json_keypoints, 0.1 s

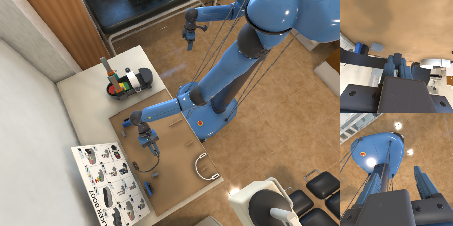R 166 -216 103, 0 0 -100, 0 -100 0, 72. L 477 425 76, -25 70 -67, -94 -34 1, 13. Base. Camera 421 591 1121, -5 -34 -94, -98 18 -1
{"right": {"points": [165.6, -216.2, 223.4, 165.7, -169.9, 103.4, 165.5, -262.1, 103.3]}, "left": {"points": [507.4, 341.7, 155.9, 461.5, 419.9, 75.6, 492.6, 431.0, 75.4]}, "base": [0.0, 0.0, 0.000]}

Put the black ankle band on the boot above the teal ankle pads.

{"right": {"points": [165.6, -216.1, 223.4, 165.4, -170.0, 103.4, 165.3, -262.1, 103.4]}, "left": {"points": [513.5, 332.2, 172.7, 475.9, 413.5, 92.2, 494.8, 420.0, 92.4]}, "base": [0.0, 0.1, 0.000]}
